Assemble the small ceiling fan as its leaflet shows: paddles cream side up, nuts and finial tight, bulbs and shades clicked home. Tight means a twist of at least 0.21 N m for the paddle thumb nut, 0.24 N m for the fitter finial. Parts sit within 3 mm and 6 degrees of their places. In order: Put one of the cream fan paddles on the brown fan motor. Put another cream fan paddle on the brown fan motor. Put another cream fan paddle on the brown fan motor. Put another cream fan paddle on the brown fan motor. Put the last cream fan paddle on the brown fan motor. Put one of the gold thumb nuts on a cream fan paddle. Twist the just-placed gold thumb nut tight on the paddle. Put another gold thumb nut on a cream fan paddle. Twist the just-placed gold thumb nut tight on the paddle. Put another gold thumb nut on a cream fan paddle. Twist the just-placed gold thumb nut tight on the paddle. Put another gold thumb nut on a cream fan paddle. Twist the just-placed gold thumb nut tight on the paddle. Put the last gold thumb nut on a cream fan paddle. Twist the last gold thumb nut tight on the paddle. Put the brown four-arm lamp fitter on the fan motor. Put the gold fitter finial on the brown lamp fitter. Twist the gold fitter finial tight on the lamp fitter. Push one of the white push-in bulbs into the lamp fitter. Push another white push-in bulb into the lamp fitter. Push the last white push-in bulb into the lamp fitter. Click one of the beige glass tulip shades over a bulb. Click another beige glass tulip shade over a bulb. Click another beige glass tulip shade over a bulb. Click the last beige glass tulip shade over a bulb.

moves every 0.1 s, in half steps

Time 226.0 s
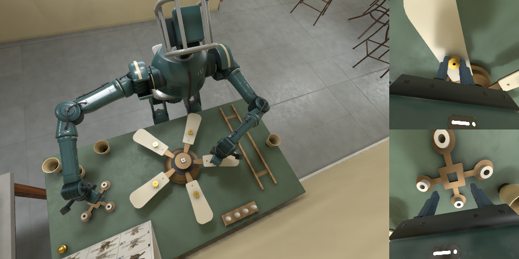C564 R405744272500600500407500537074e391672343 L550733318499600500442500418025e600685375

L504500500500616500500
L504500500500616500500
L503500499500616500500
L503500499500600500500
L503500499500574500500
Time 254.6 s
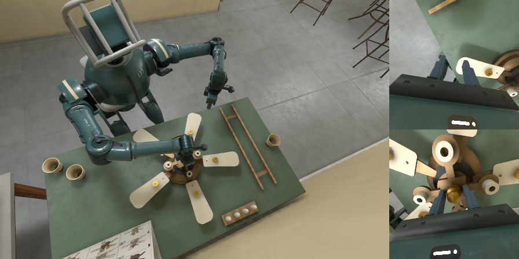C564 R509721313500600499555499416041e435658302 L541712390499600499477499403040e547676464

R500500500500378500500
R499500499500378500500
R500500500500378500500
R500500500500378500500
R500500500500378500500e499504499
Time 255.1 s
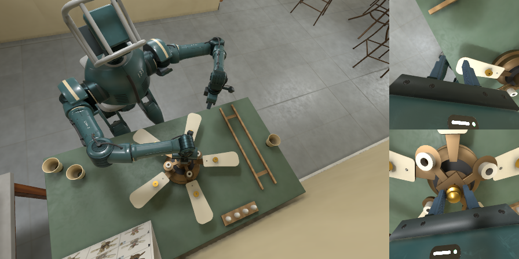C564 R509721313500600499599500511041e435662301 L541712390499600499477499403040e547676464

R500500500500376500500
R501498501500396500460
R500500500500442500500
hold
hold
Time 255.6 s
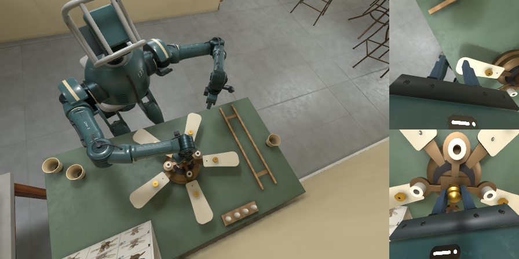C564 R509721313500600499576501565031e435663301 L541712390499600499477499403040e547676464

hold
hold
R501502501500546500500
R501502501500594500500
R501502501500616500500
R501502501500616500500
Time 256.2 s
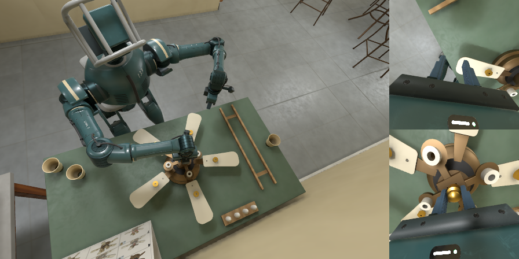C564 R509721313500600499600500507031e435662301 L541712390499600499477499403040e547676464

R501502501500616500500
R501502501500614500500e500482506
R501502501500616500500
R503502500500616500500
R503502500500616500500
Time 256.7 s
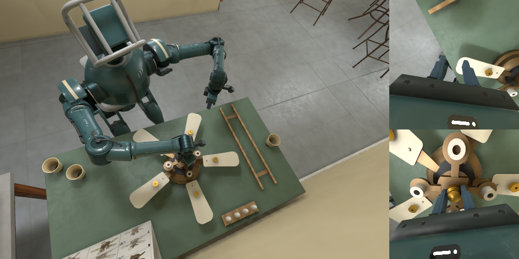C564 R509721313500600499556499417031e435659302 L541712390499600499477499403040e547676464

R503502500500614500500
R503502500500616500500
R503502500500616500500
R503502500500614500500
R503502500500614500500e502480510
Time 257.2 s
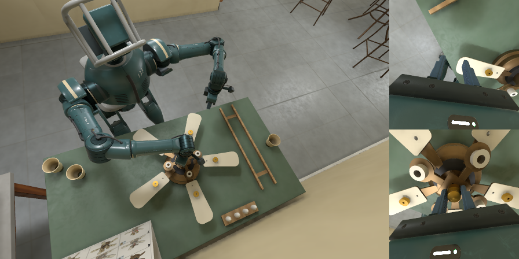C564 R509721313500600499457499410031e436656303 L541712390499600499477499403040e547676464

R503502500500616500500
R503502500500616500500
R503502497500618500500
R503502497500616500500
R501502499500616500500
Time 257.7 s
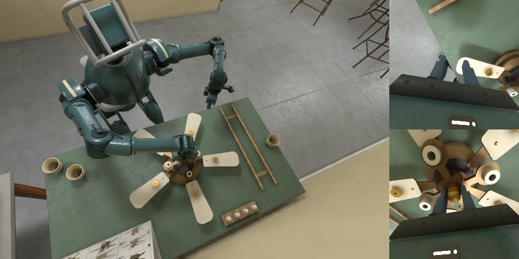C564 R509721313500600500400500492031e436651305 L541712390499600499477499403040e547676464

R501502499499616501500
R501502499499616501500
R501502499500616500500
R501502499500616500500e505476518
R501502499500608500500
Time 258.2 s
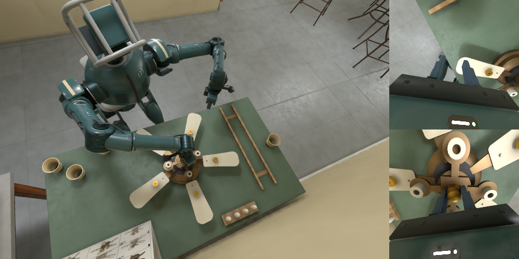C564 R509721313500600499444501583031e437646309 L541712390499600499477499403040e547676464

R501502499500568500500
R501502499500526500500
hold
hold
R501502499500500500510
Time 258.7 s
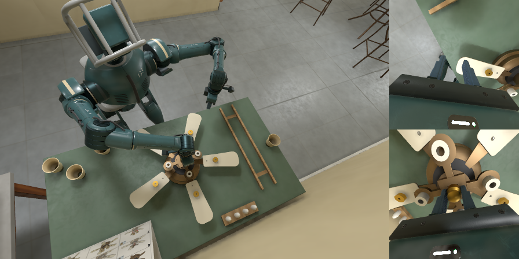C564 R509721313500600499462501593031e437644310 L541712390499600499477499403040e547676464

hold
hold
hold
R499500501500490500500
R500500500500452500500
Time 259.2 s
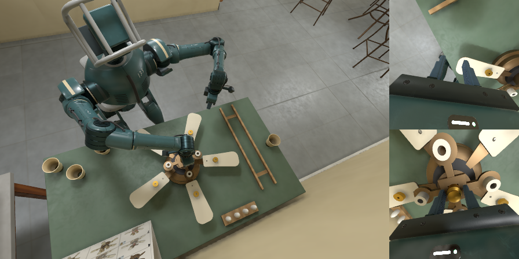C564 R509721313500600499456501590041e437645310 L541712390499600499477499403040e547676464

R500500500500410500500
R500500500500386500500
R499500499500382500500
R500500500500382500500
R500500500500380500500
